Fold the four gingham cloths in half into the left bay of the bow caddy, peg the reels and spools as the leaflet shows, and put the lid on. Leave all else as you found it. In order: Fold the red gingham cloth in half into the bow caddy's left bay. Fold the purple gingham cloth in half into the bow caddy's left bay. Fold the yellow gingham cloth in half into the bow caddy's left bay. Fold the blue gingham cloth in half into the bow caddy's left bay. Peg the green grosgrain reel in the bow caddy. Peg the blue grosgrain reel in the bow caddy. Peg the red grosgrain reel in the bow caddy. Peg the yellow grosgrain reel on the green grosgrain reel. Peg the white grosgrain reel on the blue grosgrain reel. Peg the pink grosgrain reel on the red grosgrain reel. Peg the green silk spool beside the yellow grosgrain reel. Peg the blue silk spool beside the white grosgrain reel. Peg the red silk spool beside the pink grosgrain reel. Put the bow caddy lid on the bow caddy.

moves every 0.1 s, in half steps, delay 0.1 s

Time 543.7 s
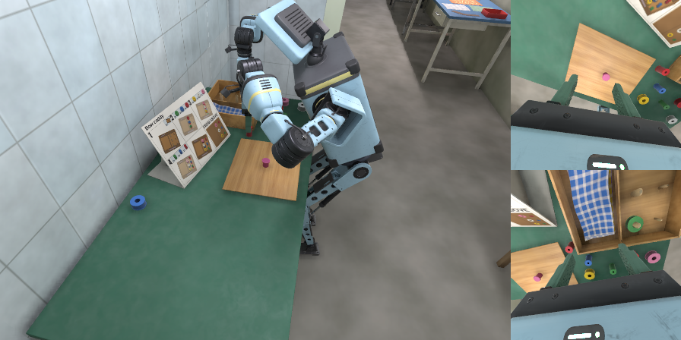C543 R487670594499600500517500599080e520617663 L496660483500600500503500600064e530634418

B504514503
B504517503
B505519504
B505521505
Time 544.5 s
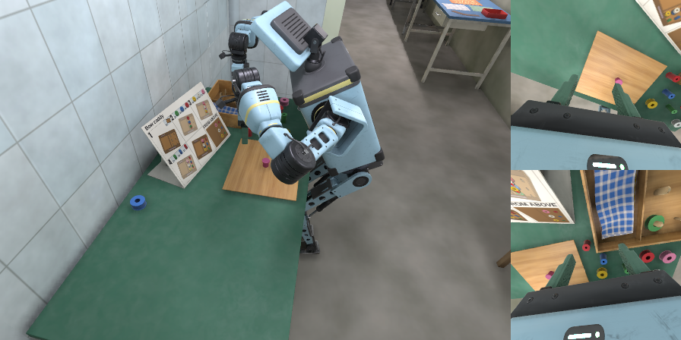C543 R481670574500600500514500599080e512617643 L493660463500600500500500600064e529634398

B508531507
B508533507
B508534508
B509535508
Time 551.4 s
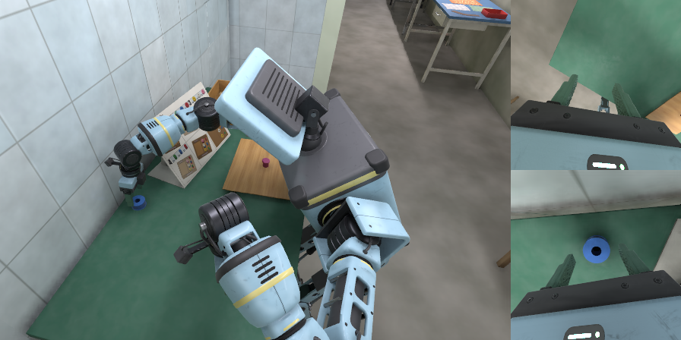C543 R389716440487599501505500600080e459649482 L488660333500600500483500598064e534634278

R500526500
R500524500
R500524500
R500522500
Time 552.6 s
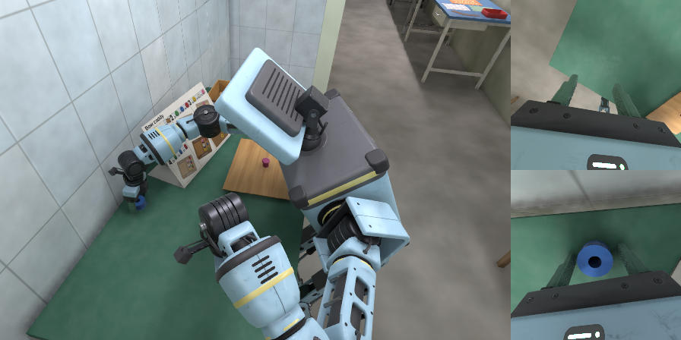C543 R389726440487599501505500600075e459654481 L488660333500600500483500598064e534634278

hold
R500500500500500500495
hold
R500500500500500500495
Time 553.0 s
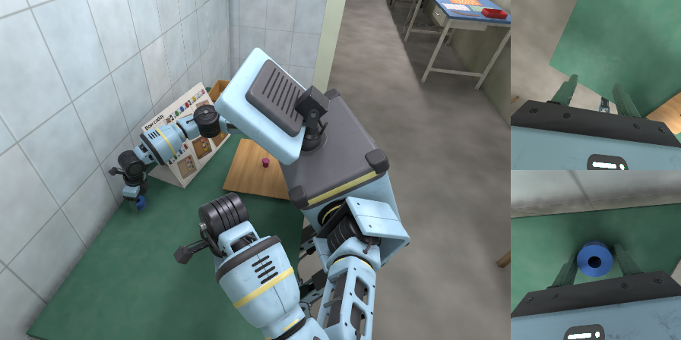C543 R389726440487599501505500600065e459654481 L488660333500600500483500598064e534634278

hold
R500500500500500500495
hold
R500500500500500500495
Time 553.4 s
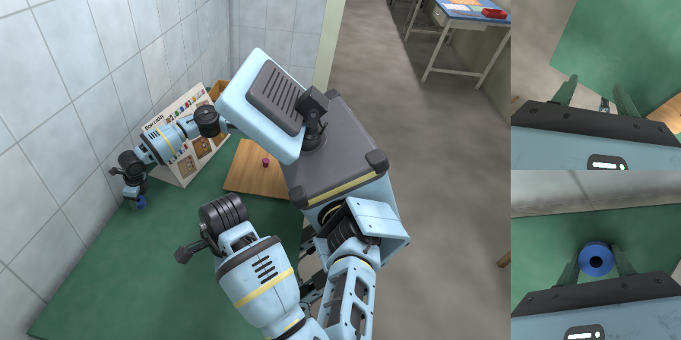C543 R389726439487599501505500600055e459654481 L488660333500600500483500598064e534634278

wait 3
R500492500
R500484500
R500474500
R500468500
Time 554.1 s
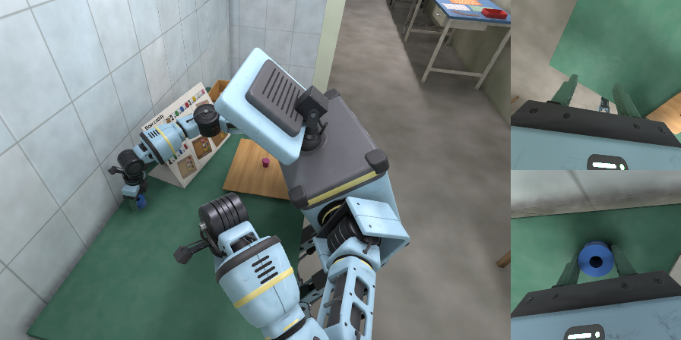C543 R389723440487599501505500600055e459653482 L488660333500600500483500598064e534634278

R502460500
R510458498e501468512
R527454491e504458524
R545448489
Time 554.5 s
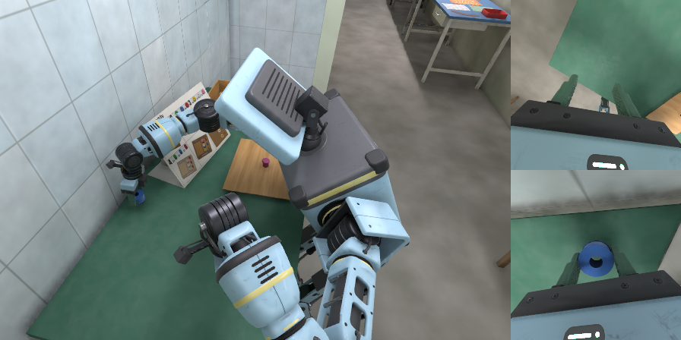C543 R390715439486599501505500600055e459646485 L488660333500600500483500598064e534634278

R558448485
R564450484
R565450481
R566450483
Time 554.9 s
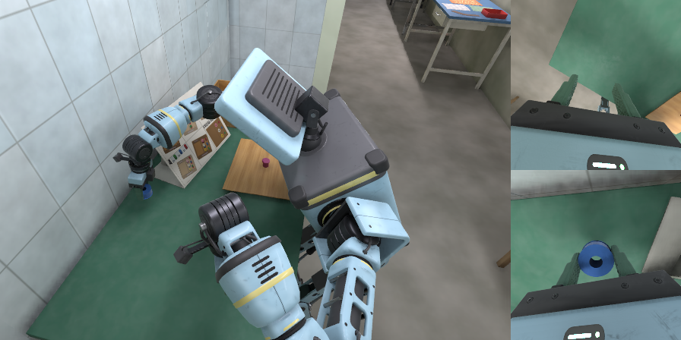C543 R403703436486599501505500600055e461637494 L488660333500600500483500598064e534634278

R570456490e516458531
R572462500
R573468512500498498500
R574478524
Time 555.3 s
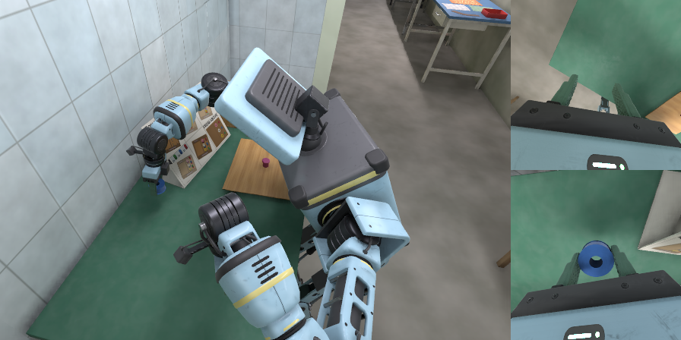C543 R418694435485599501504500600055e465629502 L488660333500600500483500598064e534634277

R576482532500498498500
R575486535e528484553
R573486535501498498500e529484550
R573486535501496498500e529492550
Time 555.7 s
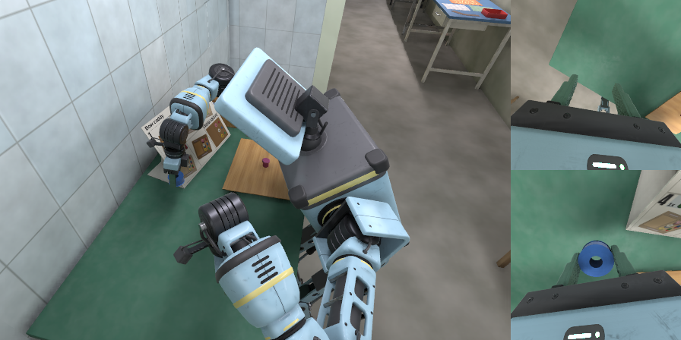C543 R435690442486599500503500600055e471626514 L488660333500600500483500598064e534634278

R570486534e531492548
R563488529
R552490524
R537492517500498500500
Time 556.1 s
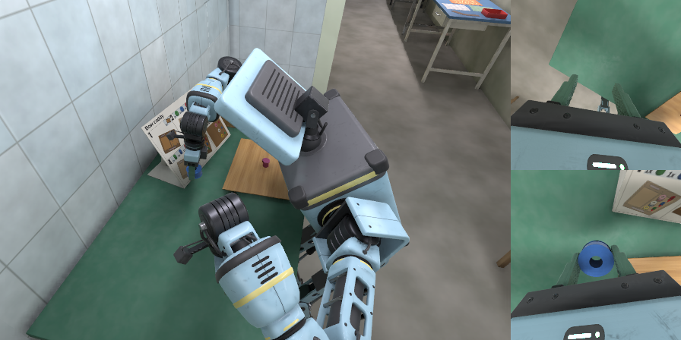C543 R449688449486599500502500600055e477625524 L488660333500600500483500598064e534634278

R519498510
R505500503
hold
hold
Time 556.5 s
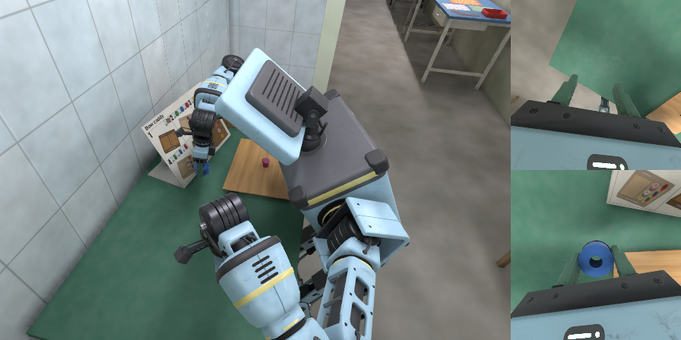C543 R453687450486599500501500600055e478625525 L488660333500600500483500598064e534634278

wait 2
B500499499
B499497498
B498493497
B497490496
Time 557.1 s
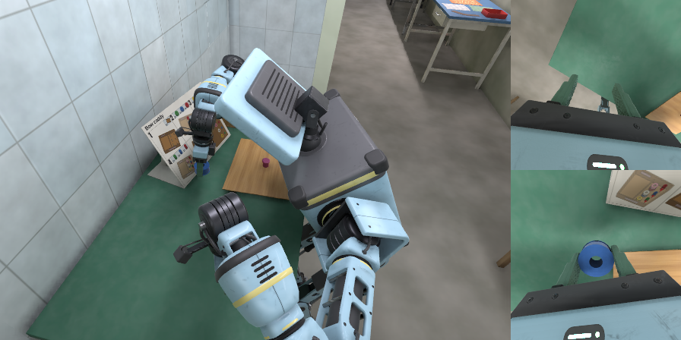C543 R453687451486599500501500600055e479625527 L488660334500600500483500599064e534634279

B496488495
B496486494
B495483493
B494481492
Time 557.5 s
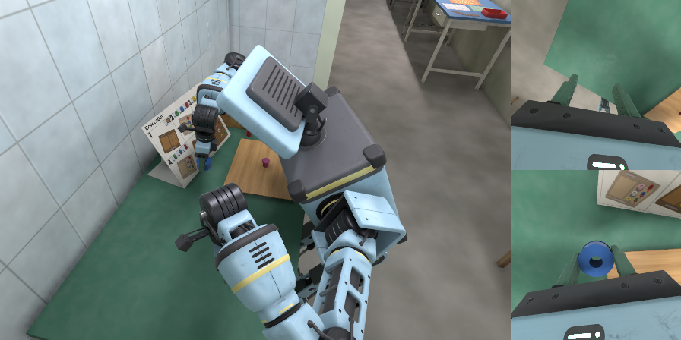C543 R454687459486599500503500600055e482625535 L488660341500600500485500599064e532634286

B493478490
B493476489
B492474489
B491472488
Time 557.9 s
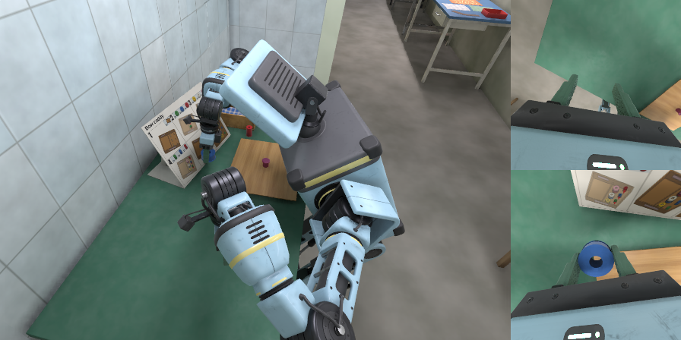C543 R457687473486599501506500600055e487625549 L487660354500600500488500599064e529634298

B491470487
B490469486
B490467485
B489466485
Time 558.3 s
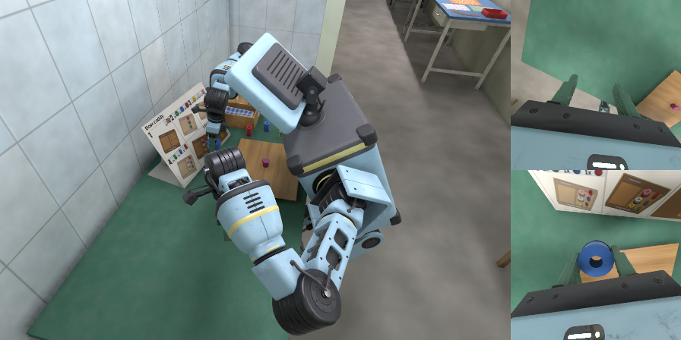C543 R461687492486599501510500600055e495625567 L486660372500600500492500600064e526634315

B489464484
B488463484
B488463484
B488462483
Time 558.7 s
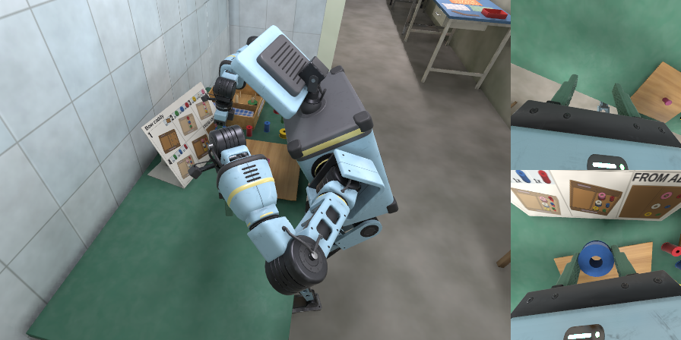C543 R467687514486599502515500599055e504625587 L486660393500600500497500600064e523634334

B488461482
B488461483
B488461483
B488461483
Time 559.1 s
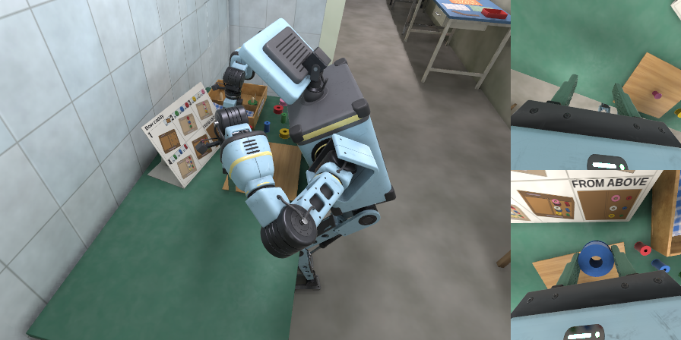C543 R475687537486599503520500598055e516625608 L487660415500600500502500600064e521634354

B488461483
B488462483
B488462483
B488463483
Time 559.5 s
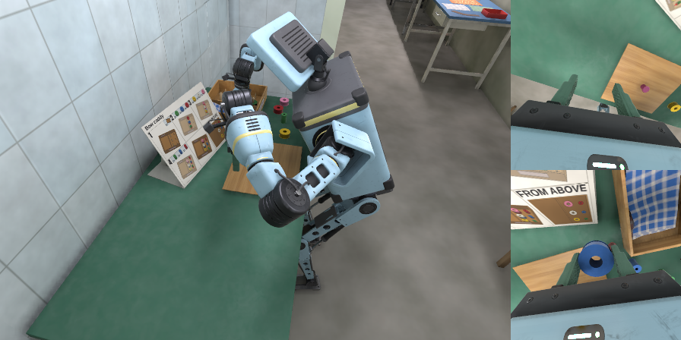C543 R484687559486599503525500597055e529625628 L490660437500600500507500600064e520634374

B488464484
B489465485
B490466485
B490468486
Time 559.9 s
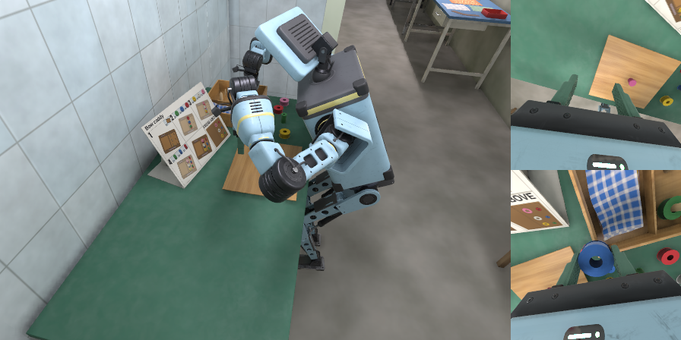C543 R493687580486599504530500595055e541625646 L493660457500600500512500599064e521634393

B490469487
B491471487
B492473488
B493475489
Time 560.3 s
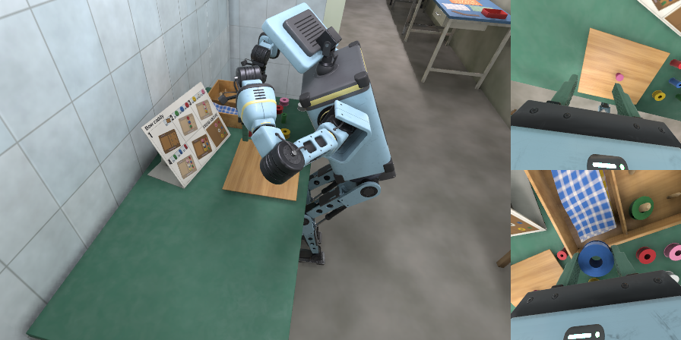C543 R502687597487599505534500594055e552625661 L497659474500600500516500599064e522634408

B493478490
B494480491
B494482492
B495484493
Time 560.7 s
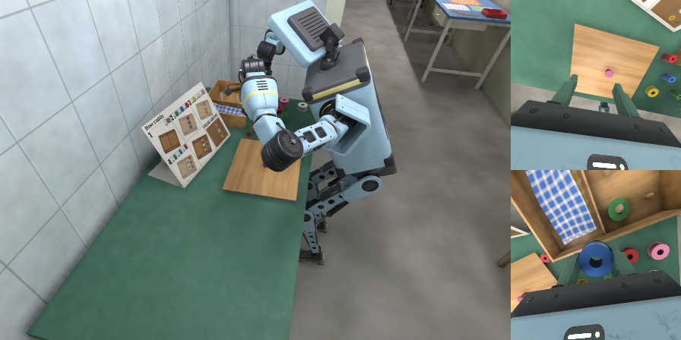C543 R508687609487599505536500593055e560625670 L500660486500600500519500598064e522634419

B496487494
B497490496
B498492497
B499495498
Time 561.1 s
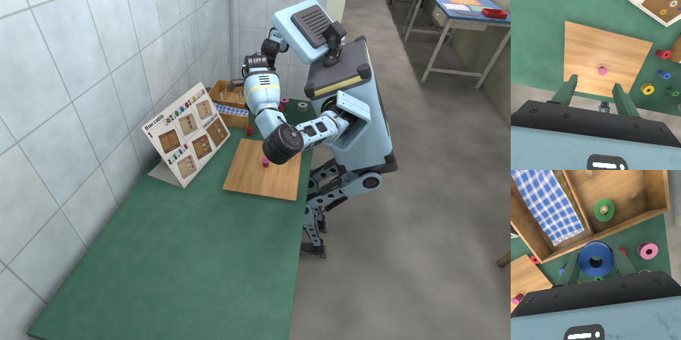C543 R512687615487599505538500593055e564625676 L501660493500600500521500598064e523634425

hold
hold
hold
hold
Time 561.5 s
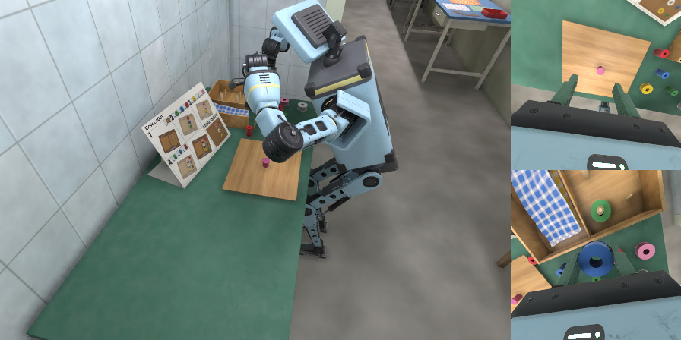C543 R512687616487599505538500592055e564625676 L501660494500600500521500598064e523634426

hold
E503501
E518502
E535504
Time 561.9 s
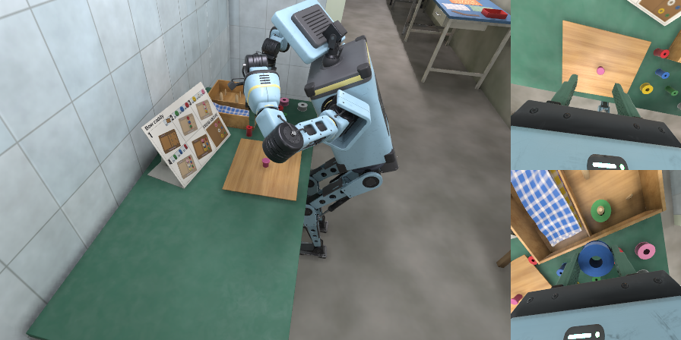C543 R512687616487599505538500592055e564625676 L502660494500600500521500598064e523634426

E543504
E532503
hold
hold
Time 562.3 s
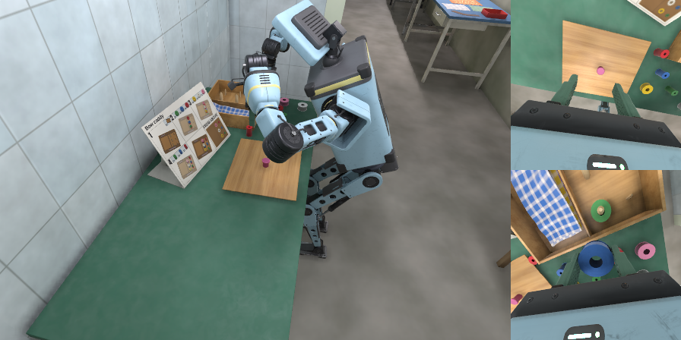C543 R512687616487599505538500592055e564625676 L502660494500600500521500598064e523634426

hold
hold
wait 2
R489500505500498500500
R475500512500496500500
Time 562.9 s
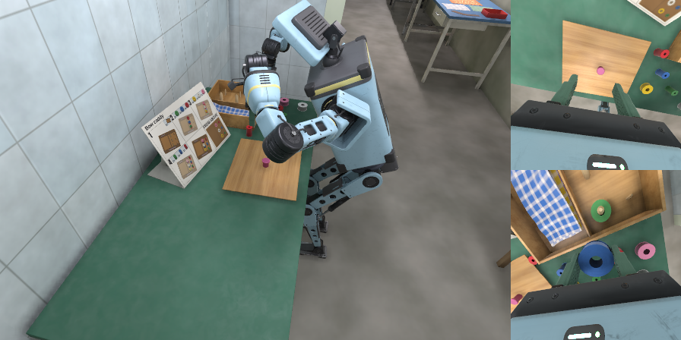C543 R512687616487599505538500592055e564625676 L502660494500600500521500598064e523634426

R461502520500494500500
R452502524500494500500
R445502525500494500500
R440500528501492502500e485504492
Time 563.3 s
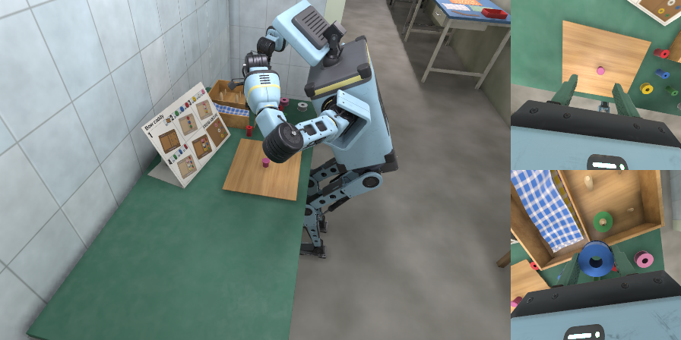C543 R503687621487599505534500594055e562628675 L502660494500600500521500598064e523634426

R439500530501492502500e484502490
R439502530501492502500e481506489
R439502530500492500500e478508487
R439502530500490500500e477506485
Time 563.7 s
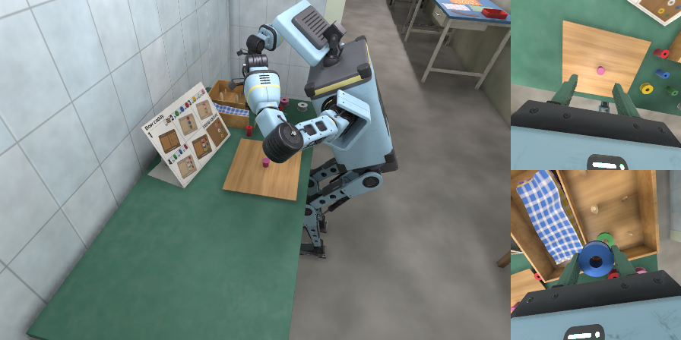C543 R490688627487599504528500596055e557629672 L502660494500600500521500598064e523634426

R443502528501492502500
R448500526501494502500
R459500520501494502500
R470500515
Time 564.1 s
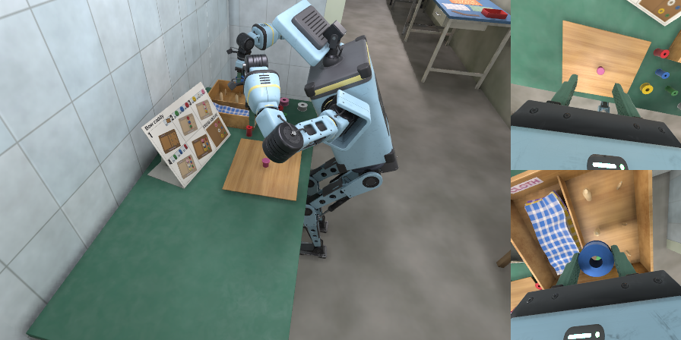C543 R478688633487599503522500597055e552630669 L502660494500600500521500598064e523634426

R484500508500498500500
hold
hold
hold
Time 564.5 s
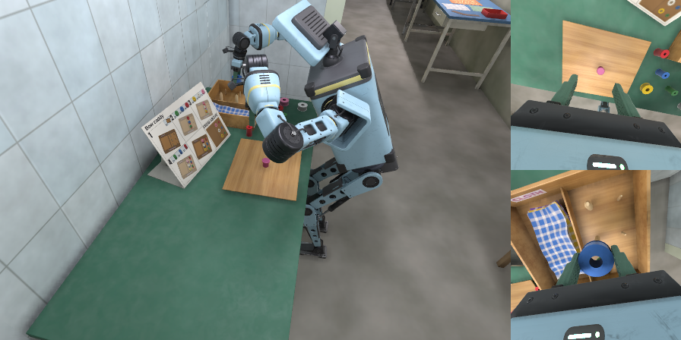C543 R475688634487599503521500598055e551631668 L502660494500600500521500598064e523634426

R500508500
R500518500
R500530500
R497536499
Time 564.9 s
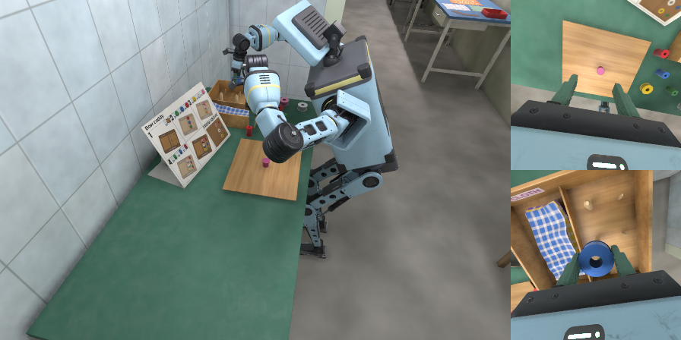C543 R475691635487599503521500598055e551633668 L502660494500600500521500598064e523634425

R497540499e498512501
R497542499e495510498
R497544499
R497544499
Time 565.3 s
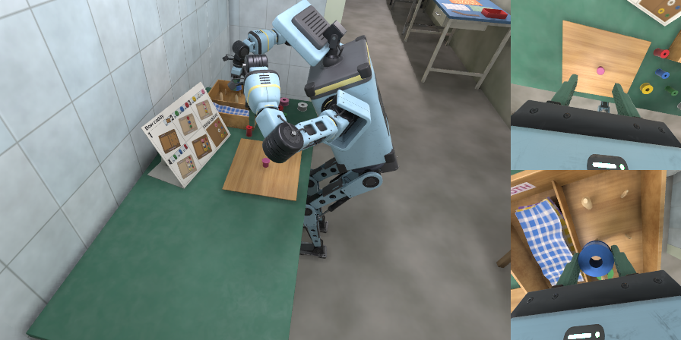C543 R474701634487599503521500598055e549636668 L502659494500600500521500598064e523634425

R500538500
R500528500
R501522502
R500520500
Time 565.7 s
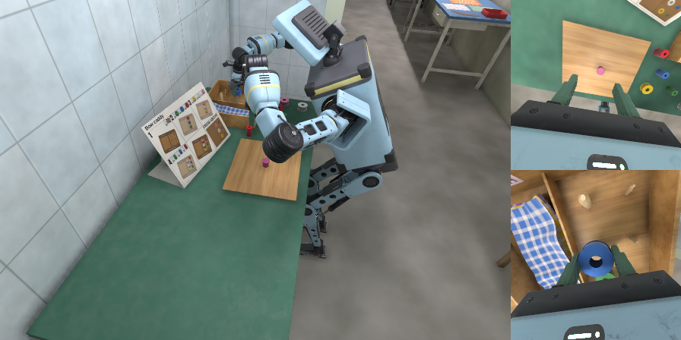C543 R474708634487599503521500598055e549639668 L502660494500600500521500598064e523634425

R500518500
R500516500
R500516500
R500516500
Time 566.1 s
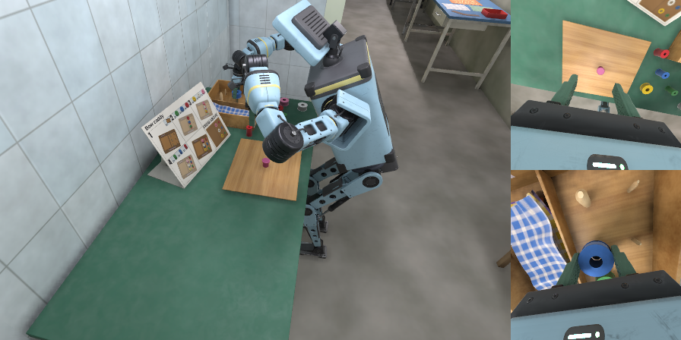C543 R474712634487599503521500598055e548641668 L502660494500600500521500598064e523634425

R500512500
R500508500
R500504500
hold
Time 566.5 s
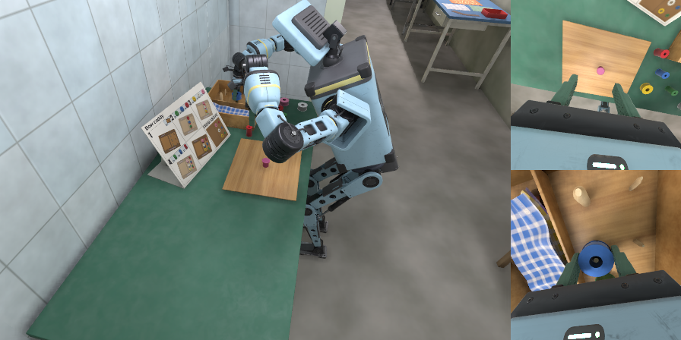C543 R474714634487599503521500598055e548642668 L502660494500600500521500598064e523634425

hold
R500504500
R500510500
R500516500
R500520500
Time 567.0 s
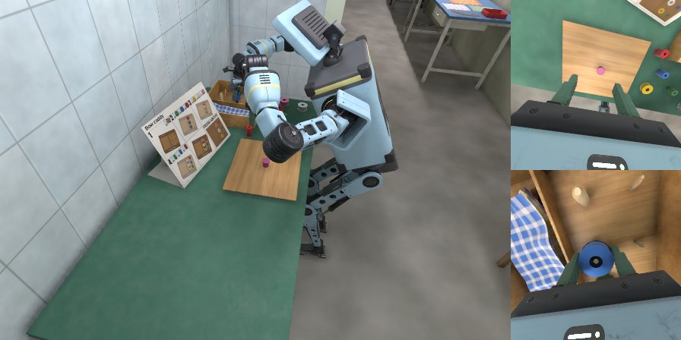C543 R474715634487599503521500598055e548643668 L502660494500600500521500598064e523634425

R500524500e496506497
R500524500e496506497
R500522500e500508500
R500522500e496508497
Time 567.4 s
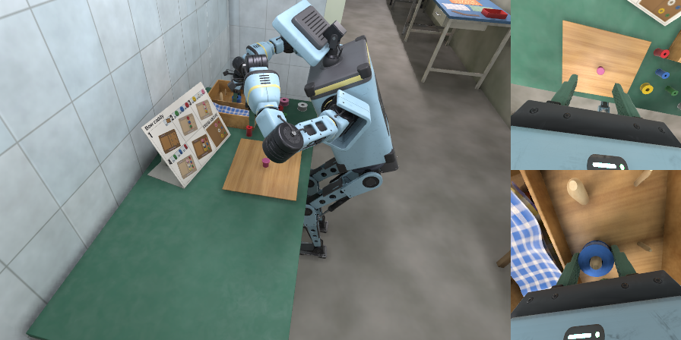C543 R474720634487599503521500598055e547645667 L502660494500600500521500598064e523634426

R500518500
R500512500
R500506500
hold
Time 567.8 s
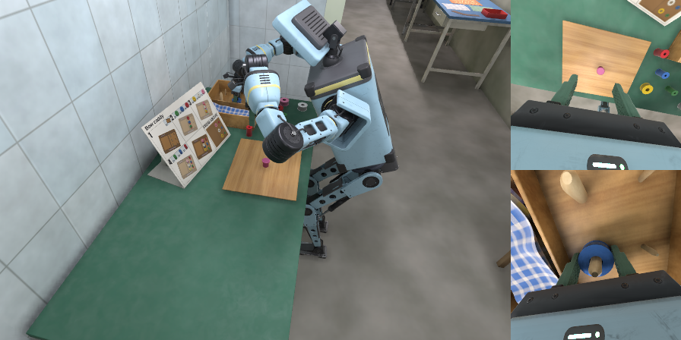C543 R474723634487599503521500598055e547646667 L502660494500600500521500598064e523634426

hold
R500506500498500501510
hold
hold
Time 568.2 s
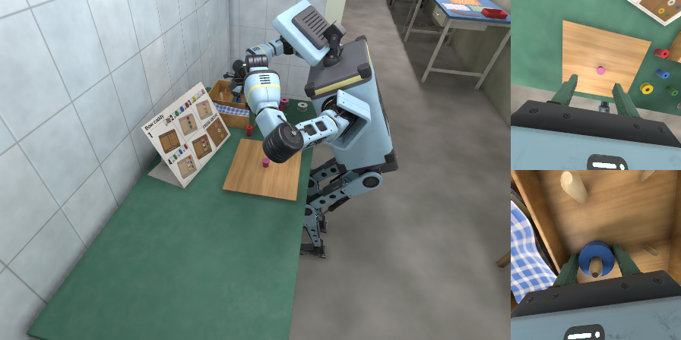C543 R474723634486599503521500598065e547646667 L502660494500600500521500598064e523634425

R501504502
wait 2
R501502502
R501494502
R501482502
R500466500
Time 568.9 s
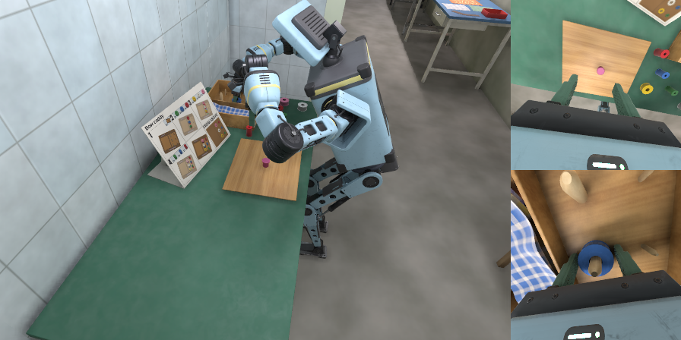C543 R474722635486599503521500598065e547646668 L501660494500600500521500598064e523634426

R499456498
R500450500
R500448500
R500448500e504470500
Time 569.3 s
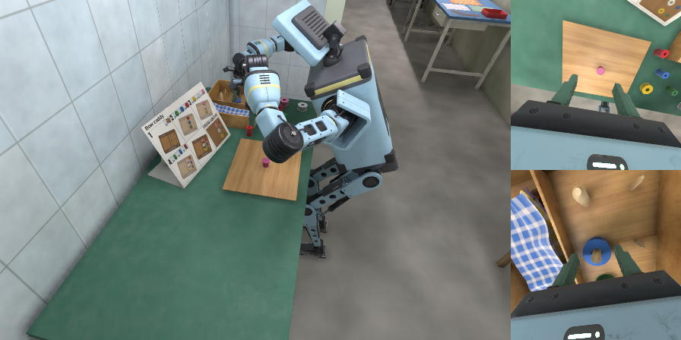C543 R474711634486599503521500598065e549641668 L502660494500600500521500598064e523634426

R504448498500500500503
R522454496501500497500
R543462492500500496500
R563474487499500494500
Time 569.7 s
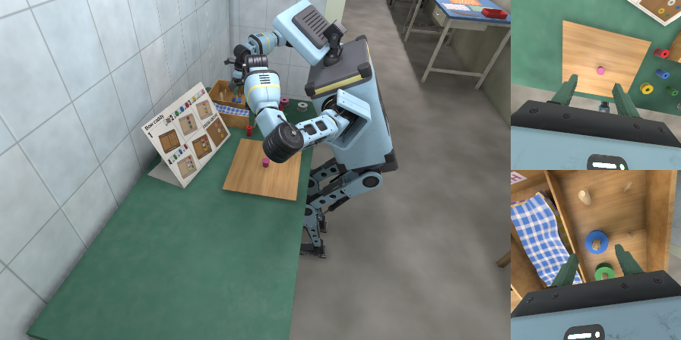C543 R479701633488599503521500598068e552636670 L501660494500600500521500598064e523634425

R579490483498500492505
R584498481498500492500e540490527
R585498482498500492503e542488526
R587496481498500492500
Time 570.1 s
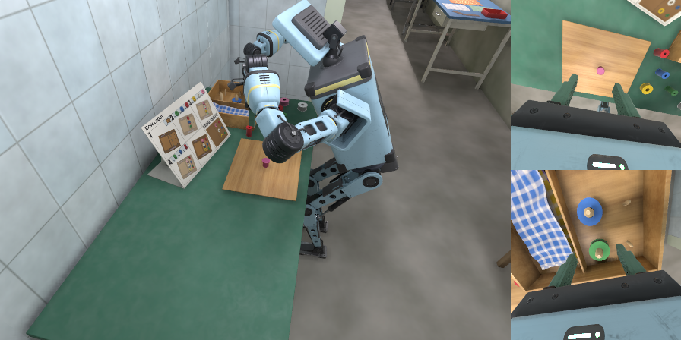C543 R497700630493600502521500598076e561634676 L502660494501600500521500598064e523634426

R586496480498500492503
R585498482498500492500
R585498482498500492500
R584504481498500492500e537500520
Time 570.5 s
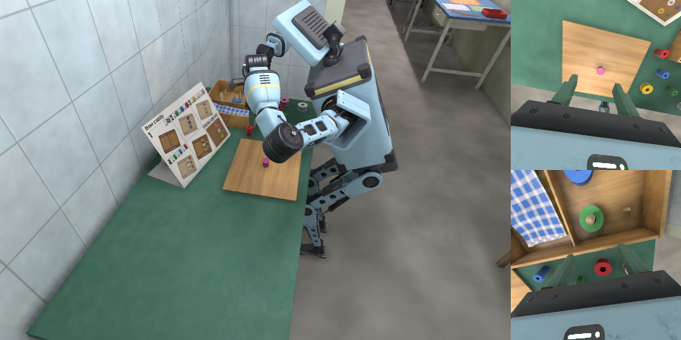C543 R515699626497600501521500598079e569634681 L502660494500600500521500598064e523634426

R582512481e532504515
R574520483498500496500e529510514
R565526483e524510513
R552524488
